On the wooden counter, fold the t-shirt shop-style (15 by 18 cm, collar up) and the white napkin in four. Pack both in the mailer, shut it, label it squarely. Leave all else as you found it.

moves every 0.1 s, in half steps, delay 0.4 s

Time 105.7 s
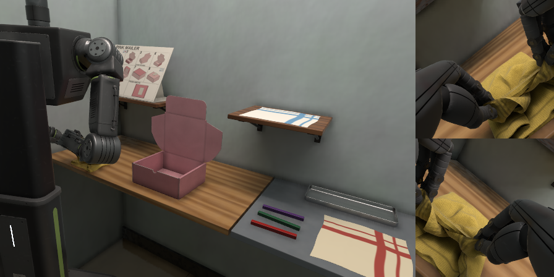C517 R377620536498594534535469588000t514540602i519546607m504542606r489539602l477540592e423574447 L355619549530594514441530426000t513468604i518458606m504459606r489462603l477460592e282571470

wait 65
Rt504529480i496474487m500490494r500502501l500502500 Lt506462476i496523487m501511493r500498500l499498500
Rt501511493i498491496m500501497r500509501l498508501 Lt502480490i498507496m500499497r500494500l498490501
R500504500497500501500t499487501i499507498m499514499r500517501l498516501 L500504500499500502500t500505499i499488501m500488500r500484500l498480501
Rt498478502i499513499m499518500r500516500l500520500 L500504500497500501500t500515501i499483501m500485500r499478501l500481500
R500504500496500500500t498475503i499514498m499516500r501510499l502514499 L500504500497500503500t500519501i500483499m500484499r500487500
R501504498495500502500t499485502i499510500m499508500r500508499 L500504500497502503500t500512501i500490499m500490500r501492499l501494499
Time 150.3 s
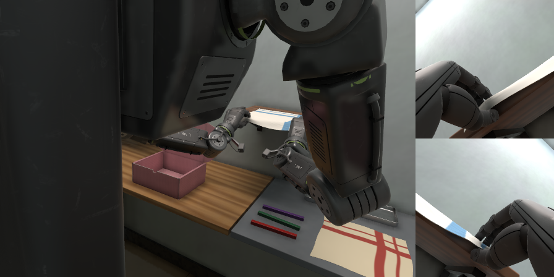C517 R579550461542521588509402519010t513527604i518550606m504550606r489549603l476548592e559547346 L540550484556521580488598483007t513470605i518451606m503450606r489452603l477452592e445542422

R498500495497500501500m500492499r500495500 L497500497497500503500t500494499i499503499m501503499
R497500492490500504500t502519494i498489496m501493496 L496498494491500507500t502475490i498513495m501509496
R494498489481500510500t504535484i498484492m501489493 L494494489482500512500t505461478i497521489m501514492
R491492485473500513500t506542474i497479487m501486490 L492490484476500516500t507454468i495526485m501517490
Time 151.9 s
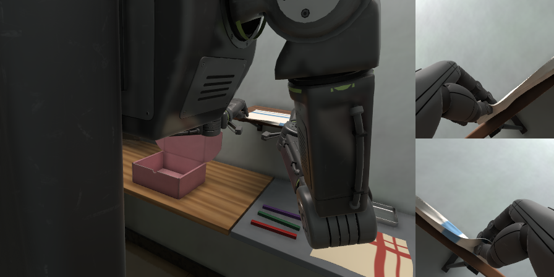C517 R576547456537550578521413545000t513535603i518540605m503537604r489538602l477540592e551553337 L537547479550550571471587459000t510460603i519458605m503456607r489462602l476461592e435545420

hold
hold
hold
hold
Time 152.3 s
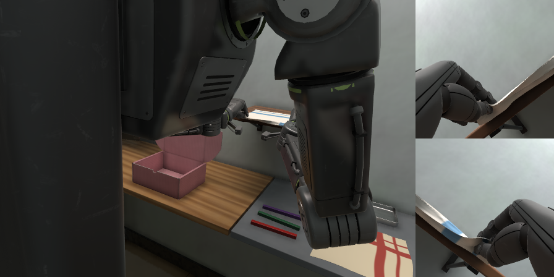C517 R576547456537550578521413545000t513536603i518540605m503537605r489538602l477540592e551553337 L537546479550550571471587459000t510460603i519458605m503456607r489462602l476461592e435545420

hold
hold
hold
hold
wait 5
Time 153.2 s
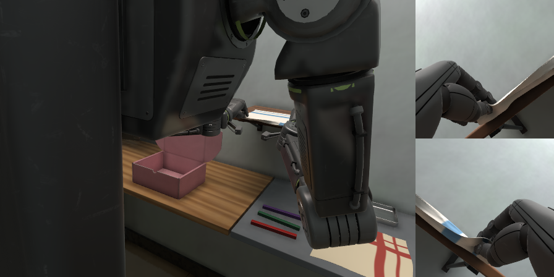C517 R576547456537550578521413545000t513536603i518541605m503537605r489538602l477540592e551553337 L537546479550550571471587459000t510460603i519458605m503457607r489462602l476461592e435545420

hold
hold
hold
hold
hold
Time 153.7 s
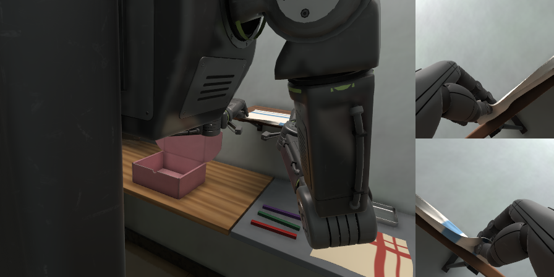C517 R576547456537550578521413545000t513536603i518541605m503537605r489538602l477540592e551553337 L537546479550550571471587459000t510460603i519458605m503457607r489462602l476461592e435545420

hold
hold
hold
hold
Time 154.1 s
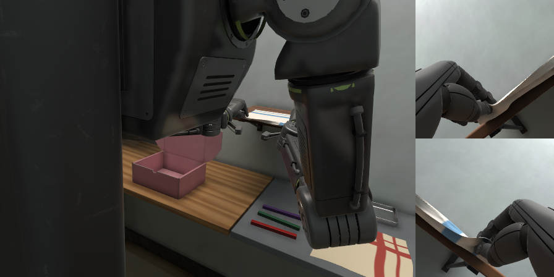C517 R576547456537550578521413545000t513536603i518541605m503537605r489538602l477540592e551553337 L537546479550550571471587459000t510460603i519458605m503456607r489462602l476461592e435545420

hold
hold
hold
R495498491 L495498491499500502500
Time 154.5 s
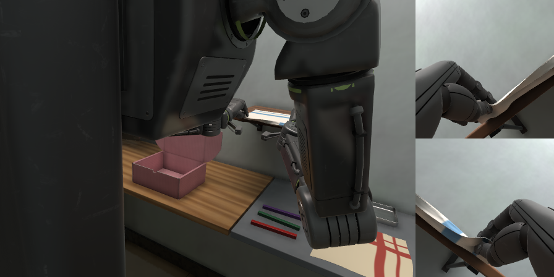C517 R576547456537550578521413545000t513536603i518541605m503537605r489538602l477540592e551553337 L537546479550550571471587459000t510460603i519458606m503457607r489462602l476461592e435545420

R491496485497500501500 L491496485497500503500
R484492476494500504500m502489493 L484494476494500504500
R480490470491500505500 L477492471493500506500
R473488465490500504500 L473490465491500505500
R469488464488500504500 L469486464491500507500
R467488460487500505500 L467486460489500506500
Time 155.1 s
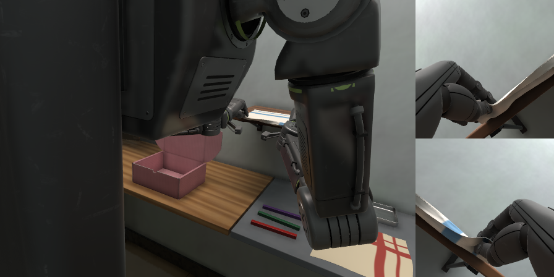C517 R576546456537550578521413545000t513536603i518541605m503537605r489538602l477540592e551553336 L537546478550551570470586459000t510459603i519458606m503457607r489462602l476461592e434545420

R465490460487498505500 L465488460488500508500
R465490460487498505500 L467488460488500508500
R466490462487498505500 L466490462490500509500
R465490464487500505500 L464492466491500507500e465490505
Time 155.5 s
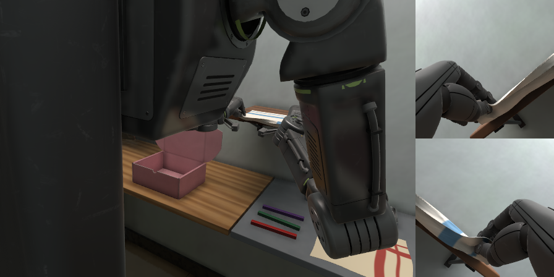C517 R572545451536555576524416549000t513536603i518541605m503537605r489538602l477540592e555552332 L533545474548555568468583455000t510459603i519458606m503457607r489462602l476461592e430545419

R463492468489500506500 L463494470491500507500
R460494471489500506500 L460492471491500507500
R458494472489500506500e500500494 L458492472491500507500
R454494475490500504500e498500499 L452492474489500506500
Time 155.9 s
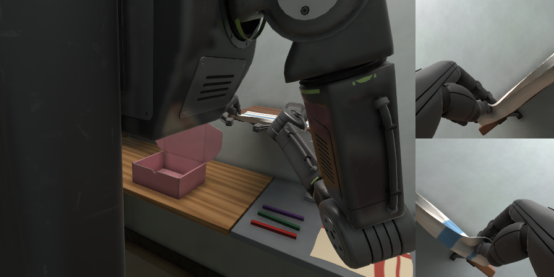C517 R567543445534561572526421555000t513536603i518541605m503537605r489538602l477540592e558552328 L528543468546561565465579450000t510459603i519458606m503457607r489462602l476461592e425544419

R452494476490500504500 L452494476489500506500
R450494480490500504500 L450496480489500506500
R451496482489500506500 L451496482491500507500
R454496486490500504500 L453496487491500507500
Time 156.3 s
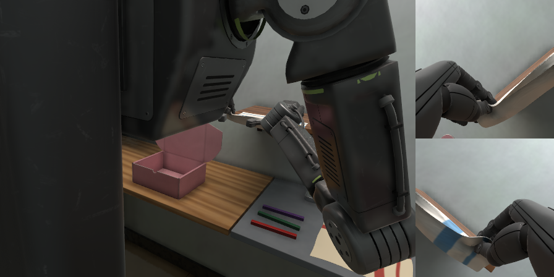C517 R561542440532566568528425560000t513537603i518541605m503537605r489538602l477540592e558552326 L522542463543566561462575446000t510459603i519458606m503457607r489462602l476461592e419543420

R454496490490500504500 L454496490491500507500
R457496495490500504500 L457496495493500508500
R459496500490500504500 L457496500493500508500
R457496504490500504500 L457498504493500506500
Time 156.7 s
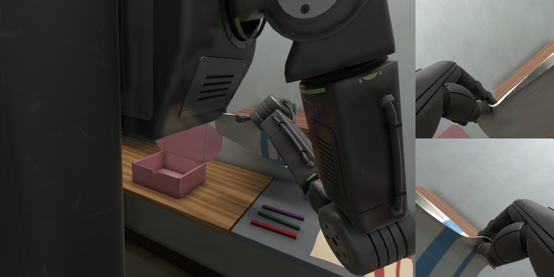C517 R554541437530571564530429564000t513537603i518541605m503537605r489538602l477540592e556552326 L515541460541571557459571442000t510459603i519458606m503457607r489462602l476461592e412540420

R457496506491500505500 L456498508491500505500
R454498507492500503500 L453498509491500505500
R453498509492500503500 L452496511491500505500
R455498510492500503500 L454496512493500506500e455456510
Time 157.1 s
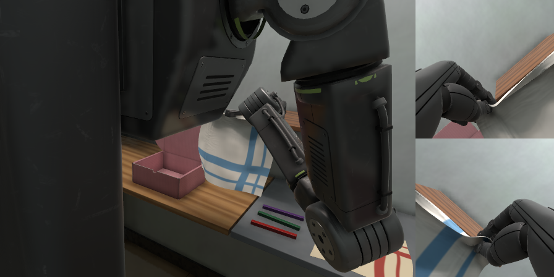C517 R547540436528575560532434568000t513537603i518542605m503537605r489538602l477540592e553554329 L508540459538575554457566439000t510459603i519458606m503457607r489462602l476461592e406537420

R457498510492500503500 L457498510493500506500e459456511
R461498510492500503500 L461498510493500506500
R467498508492500503500 L467500508
R474498506e489496521 L474498505495500502500
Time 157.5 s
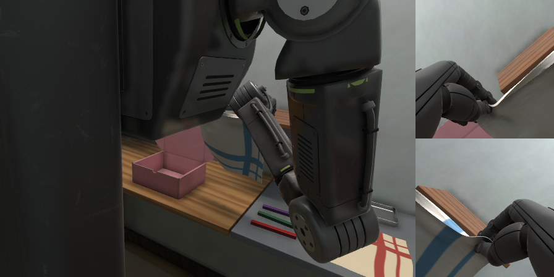C517 R540540438527578556534438570000t513537603i518542605m503537605r489538602l477540592e548555334 L501540460536578551455562436000t510459603i519458606m503456607r489462602l476461592e399532421

R481500503e494496515 L481500503
L488500502
hold
hold
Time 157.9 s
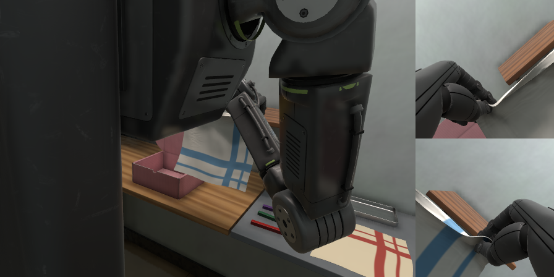C517 R534540439526581553535441573000t513537603i518542605m503537605r489538602l477540592e543555339 L495539462534581548453559434000t510459603i519458606m503456607r489462602l476461592e393526423

hold
hold
hold
hold
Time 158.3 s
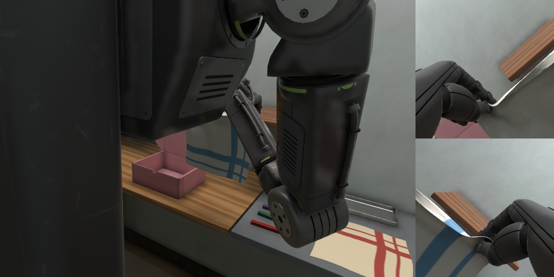C517 R531539440525582552535442574000t513537603i518542605m503537605r489538602l477540592e542555341 L492539463534582547453558433000t510459603i519458606m503456607r489462602l476461592e391523423

hold
hold
hold
hold
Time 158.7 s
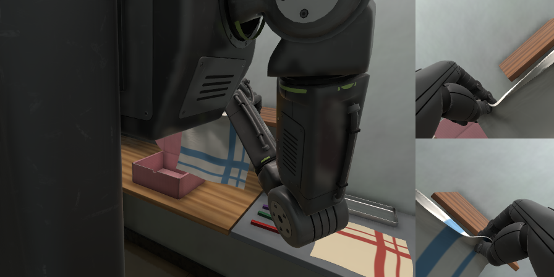C517 R531539440525582552535442574000t513537603i518542605m503537605r489538602l477540592e542555341 L492539463534582547453558433000t510459603i519458606m503456607r489462602l476461592e391523423

hold
hold
hold
hold
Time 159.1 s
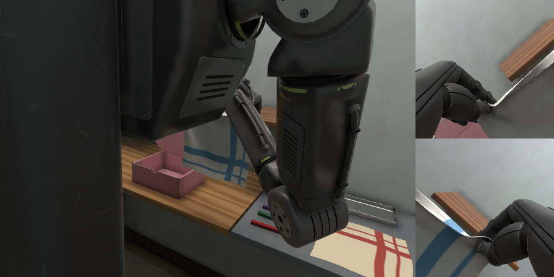C517 R531539440525582552535442574000t513537603i519542605m503537605r489538602l477540592e542555341 L492539463534582547453558433000t510459603i519458606m503456607r489462602l476461592e391523423

hold
hold
hold
hold
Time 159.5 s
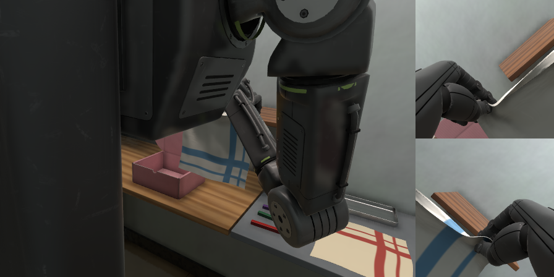C517 R531539440525582552535442574000t513537603i519542605m503537605r489538602l477540592e542555341 L492539463534582547453558433000t510459603i519458606m503456607r489462602l476461592e391523423

hold
hold
hold
hold
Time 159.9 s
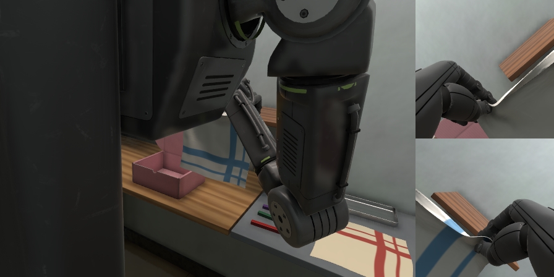C517 R531539440525582552535442574000t513537602i519542605m503537605r489538602l477540592e542555341 L492539463534582547453558433000t510459603i519458606m503456607r489462602l476461592e391523423

hold
hold
R499502497 L499502497
R499510497e500508500 L499510497e500508500
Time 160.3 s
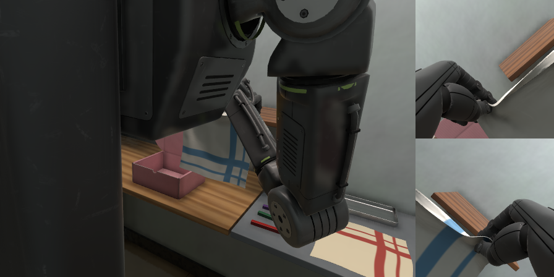C517 R531539440525582552535442574000t513537602i519542605m503537605r489538602l477540592e542555341 L492539463534582547453558433000t510459603i519458606m503456607r489462602l476461592e391523423

R499524497e500522500 L499524497e500522500
R501542498e500540500 L501542498e500540500
R501558498e500552496 L501558498e501554498
R501568498e500558494 L501568498e501560498
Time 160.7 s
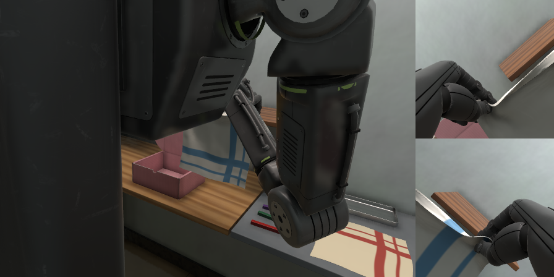C517 R531539440525582552535442574000t513537602i519542605m503537605r489538602l477540592e542555341 L492539463534582547453558433000t510459603i519458606m503456607r489462602l476461592e391523423

R501570498e500560494 L499568497e501562498
R501566498e501560498 L499564497e500560500
R501564498e501560498 L499562497e500560500
R501560498e500560500 L501560498e500560500
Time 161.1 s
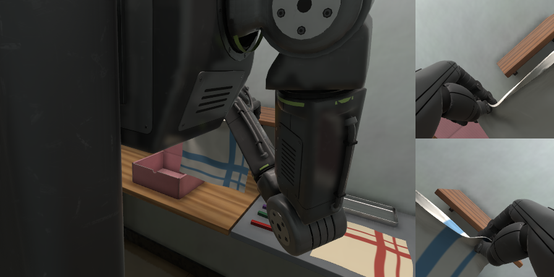C517 R531544440525582552535442574000t513537602i519542605m503537605r489538602l477540592e542559341 L492544463533582547453557433000t510459603i519458606m503456607r489462602l476461592e391528422

R501558498e500560500 L500560500e500560500
R500558496e500560500 L501560498e502560501
R500558496e500560500 L499558497e499558502
R499556497e501558503 L499554497e501556503
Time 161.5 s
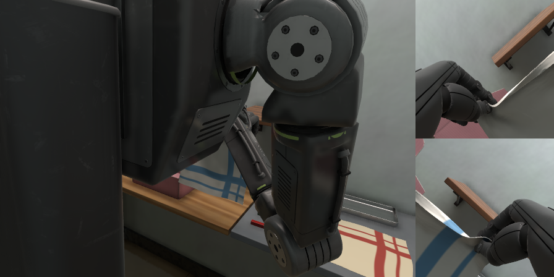C517 R531555440525582552535442574000t513537602i519542605m503537605r489538602l477540592e542568340 L492555463533582547453557433000t510459603i519458606m503456607r489462602l476461592e391537422

R501546498e501554507 L499544497e500550504
Re501538507
hold
hold
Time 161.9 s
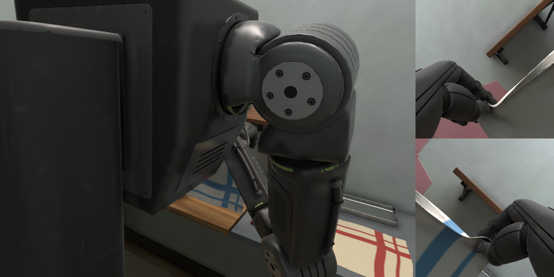C517 R531564440525582552535442574000t513537602i519542605m503537605r489538602l477540592e542578340 L492564463534582547453557433000t510459603i519458606m503456607r489462602l476461592e391547422

hold
hold
hold
R501510498 L500512500
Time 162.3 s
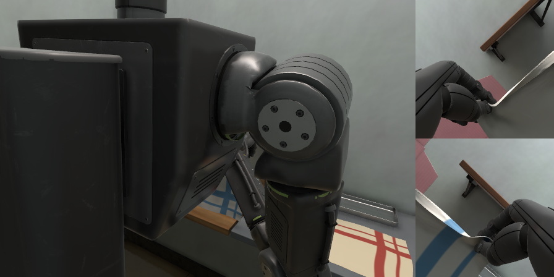C517 R531569440525582552535442574000t513537602i519542606m503537605r489538602l477540592e542584341 L492569463534582547453558433000t510459603i519458606m503456607r489462602l476461592e391553423

R503518499499498502500 L500518500499500502500
R503526499 L501528503
R504530502 L503530503
R506532507 L506530507501500503500
R509530510 L508528512
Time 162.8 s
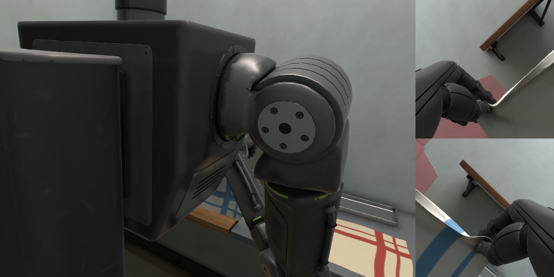C517 R531570440525582552535442574000t513537602i519542606m503537605r489538602l477540592e542585341 L492570463533582547453557433000t510459603i519458606m503456607r489462602l476461592e391553423

R511528515 L510528517
R513528521 L512528522503500503500
R516528524 L515528526
R518530529 L516530528502500505500
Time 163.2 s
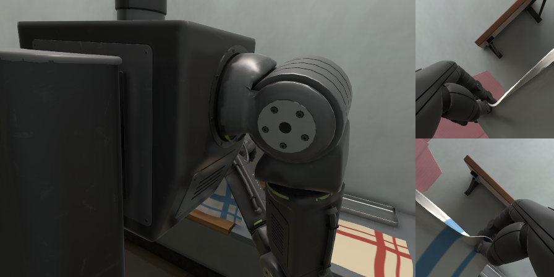C517 R532574441524582552535443574000t513537602i519542606m503537605r489538602l477540592e543585339 L493574464533582547452557433000t510459603i519457606m503456607r489462602l476461592e391555422

R519534532497500501500 L518534531500500504500
R521536534495500502500 L519536532500500506500
R521538534 L521538534500500506500
R522540535495500502500 L522540535500500506500
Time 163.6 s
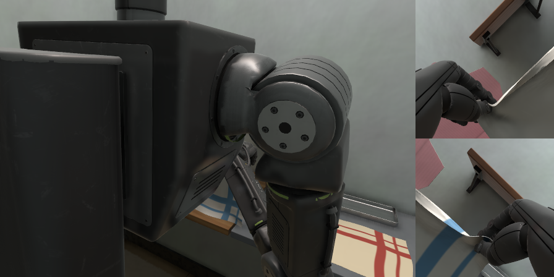C517 R534578444524582552535443574000t513538602i519542606m503537605r489538602l477540592e543585340 L495578468531582548451557434000t510459603i519457606m503456607r489462602l476461592e394557422

R522542535 L522542537498500506500
R523544538497500503500 L522544537498500506500
R523548540497500503500e509488525 L523548540500498506500e539512511
R525552540 L524552542500498506500
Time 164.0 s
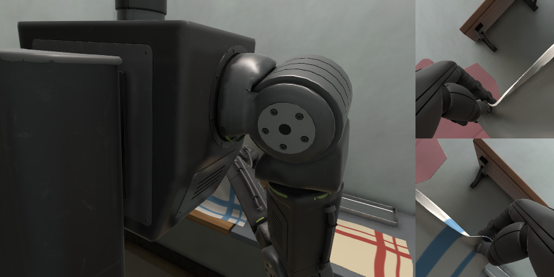C517 R537583450523583550535445575000t513538602i519542606m503537605r489538602l477540592e544584342 L498584473529583547450555434000t510459603i519457606m503456607r489462602l476461592e398560423

R526554543496500500500 L526554543500500506500
R526556543496500500500 L526556543500500506500
R526554541 L525554540500500506500
R523552538497500503500 L523552540
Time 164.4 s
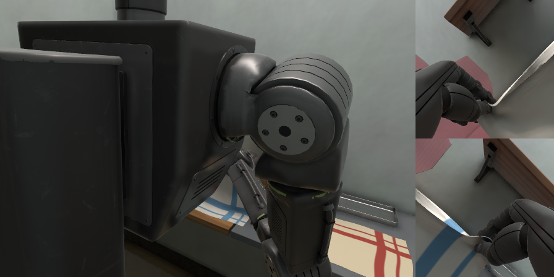C517 R540590456522585548536447576000t513538602i519542606m503537605r489538602l477540592e544583345 L501590479526584547448553433000t510459603i519457606m503456607r489462602l476461592e404563424

R522546535 L521546534500500504500
R518540529 L516542530498500504500
R514532523497500501500 L512532522
R508522516 L508524516499500502500
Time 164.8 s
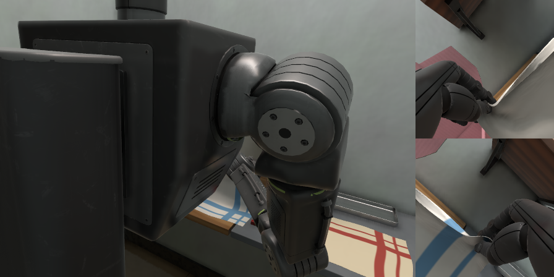C517 R544599463522586547536448578000t513538602i519542606m503537605r489538602l477540592e544581350 L505599486523585546447551433000t510459603i519457606m503456607r489462602l476461592e411565425

hold
R503506503
hold
hold
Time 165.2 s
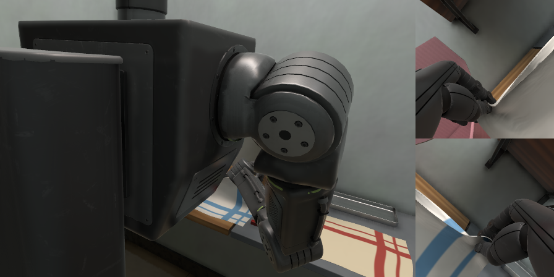C517 R547605467521587546537450578000t513538602i519542606m503537605r489538602l477540592e544579354 L508605490522586546446550432000t510459603i519457606m503456607r489462602l476461592e416567426

hold
R498504495 L497506497i495526485
R496510490 L495510491501500503500
R492516484 L491516485
R489520478 L489518480
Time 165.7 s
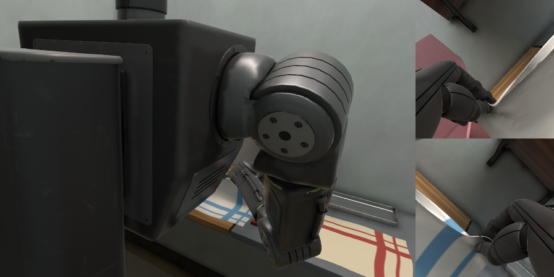C517 R548606468521587545537450578000t513538602i519542606m503537605r489538602l477540592e543579356 L509606491521586546446550432000t510459603i519457606m503456607r489462602l476461592e418567426

R486524475 L486522475501500503500
R485524472 L485524472
R484526470 L484526470
R483526467 L481526468
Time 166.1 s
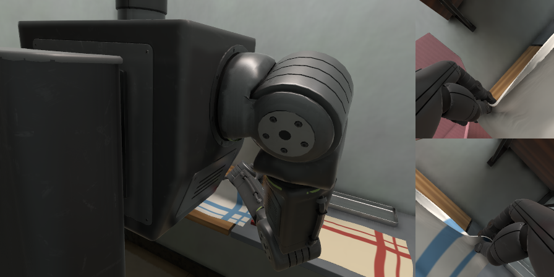C517 R547607467521587545537450578000t513538602i519542606m503537605r489538602l477540592e543579355 L508608490521586546445549432000t510459603i519457606m503456607r489462602l476461592e418568425

R480526464 L479526466502500501500e478508480
R479526461 L477526460
R480526459 L477528460
R479528461 L477528460
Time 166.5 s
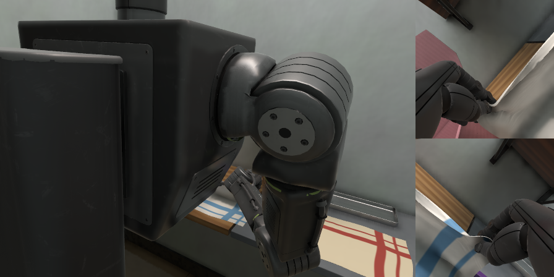C517 R545611463521587545537450578000t513538602i519542606m503537605r489538602l477540592e542581351 L506611486520586546445549433000t510459603i519457606m503456607r489462602l476461592e416569422

R481530462e496512468 L478528463500500500500
R480532464 L479530466
R482534465 L481534466498500499500
R481536466 L481536468
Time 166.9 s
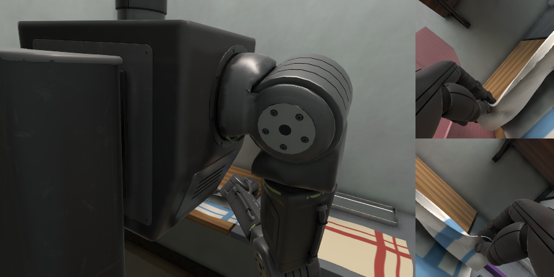C517 R541615458521587545537450578000t513538602i519542606m503537605r489538602l477540592e540583346 L502615481520586547445549433000t510459603i519457606m503456607r489462602l476461592e412571419

R482534469 L482536469
R485532472 L484532472499500497500
R488528476 L488526478
R492520482 L490520483
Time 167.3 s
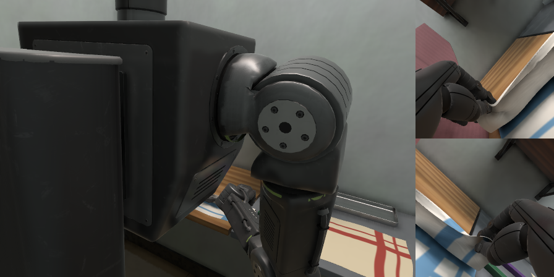C517 R538619453521587545537450578000t513538602i519542606m503537605r489538602l477540592e538585342 L499620476520586547445549433000t510459603i519457606m503456607r489462602l476461592e409573415

R496514488
hold
hold
hold
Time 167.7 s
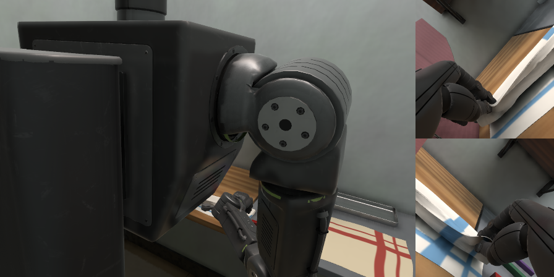C517 R536624449521587545537450578000t513538602i519542606m503537605r489538602l477540592e536587338 L497624471521586546446549432000t510459603i519457606m503456607r489462602l476461592e408575411

hold
R505488509 L505490509
R511476520 L509478521
R518460535 L518462535501500503500
R525452545 L522452546
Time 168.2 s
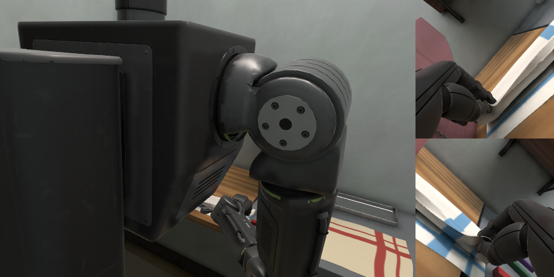C517 R536625448521587545537450578000t513538602i519542606m503537605r489538602l477540592e536587337 L497625471521586546446549432000t510459603i519457606m503456607r489462602l476461592e407575410

R528450553 L528450553e522476548
R529452555 L529452555e525476549
R533458557 L530458558502500501500
R534464559 L532464559
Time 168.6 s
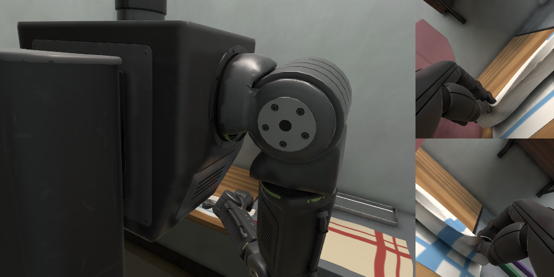C517 R537622451521587545537450578000t513538602i519542606m503537605r489538602l477540592e537586339 L498622474521586546445549432000t510459603i519457606m503456607r489462602l476461592e408574412

R536470560 L534470559500500500500
R534476559 L534476559
R529480551e516472550 L529482551499500497500
R523486538 L523486540
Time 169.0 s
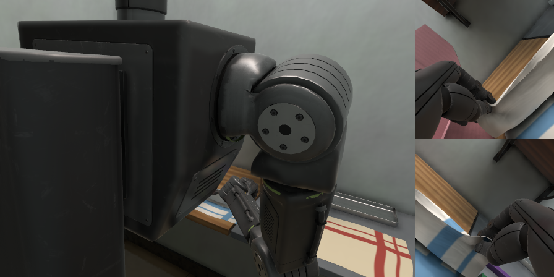C517 R542615460521587545537450578000t513538602i519542606m503537605r489538602l477540592e539584346 L503615482520586546445549432000t510459603i519457606m503456607r489462602l476461592e412571419

R515494521 L512494522
R506502507 L504502506
R498510495 L499510493502500501500
R493516486 L493516486501500503500
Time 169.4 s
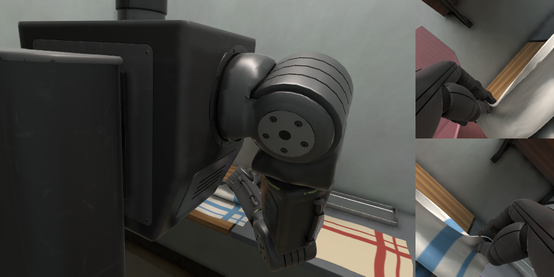C517 R547611468521587545537450578000t513538602i519542606m503537605r489538602l477540592e541580355 L508611491520586546445549432000t510459603i519457606m503456607r489462602l476461592e418569424

R489520478 L489520480
R488522476 L486522477501500503500
R485524472 L484524472
R483526467 L482526469
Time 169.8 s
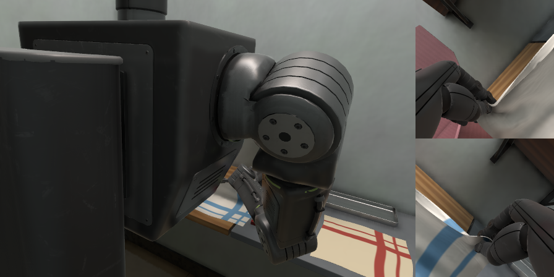C517 R548611470521587545537450578000t513538602i519542606m503537605r489538602l477540592e542578358 L509611493521586546445550432000t510459603i519457606m503456607r489462602l476461592e420569425

R479526461 L478526463e479510478
R477528456 L476528458e475510477
R475526455 L475526455e473508476
R475528455 L475528455
